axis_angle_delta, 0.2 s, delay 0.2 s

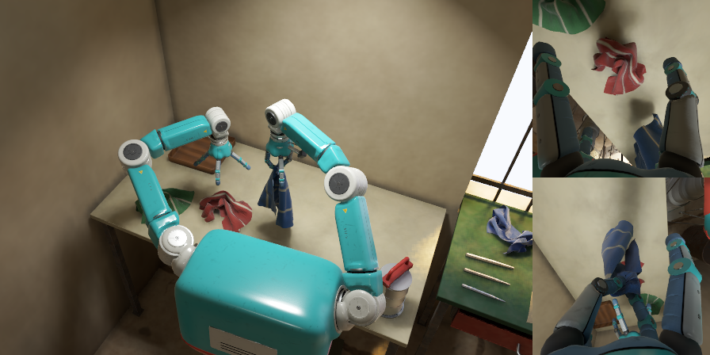R 423 88 357, 0 -1 -100, -41 91 0, 0, tips 0 -1 122, 75 0 122, 0 11 121, -75 0 122. L 474 321 229, -1 0 -100, 97 23 -1, 126, tips 0 73 123, 93 0 111, 0 -73 123, -96 0 108. Base. Camera -667 -269 1460, 66 24 -71, 35 -94 0

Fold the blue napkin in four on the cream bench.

right position: 0.2 0.3 -0.5; thumb: 0.0 2.0 -1.6; index: 0.0 0.0 0.0; middle: 0.0 -2.8 -2.0; ring: 0.0 0.0 0.0
left thumb: 0.0 0.0 -0.1; index: 0.3 0.0 -0.3; middle: 0.0 0.0 0.0; ring: 0.0 0.0 0.0
base: 0.0 0.0 0.0
